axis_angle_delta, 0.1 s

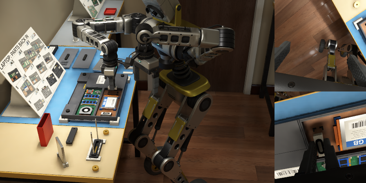R 334 -42 66, 0 0 -100, 66 75 0, 15. L 381 302 270, 0 0 -100, 0 -100 0, 110. Base. Camera 1093 1319 1054, -46 -70 -55, -82 57 -3

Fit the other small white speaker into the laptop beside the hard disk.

right position: 0.0 0.0 -0.3; gripper: 0.0
left position: 0.0 0.0 0.0
base: 0.0 0.0 0.0
